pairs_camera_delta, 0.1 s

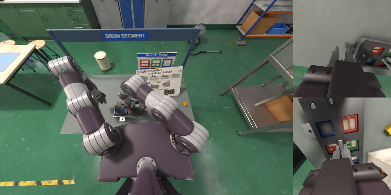R -158 91 891, 1 49 87, -2 -87 49, 12. L -383 43 869, 0 48 88, 100 -1 0, 22. Base. Camera 889, 0 -48 -88

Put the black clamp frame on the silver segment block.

R: position x=+0 y=+1 z=+2 rotation rx=+0.1 ry=-0.5 rz=+0.3 grip=-12 | L: position x=+0 y=+0 z=+0 | base forward=+0 left=+0 turn_left=+0.0
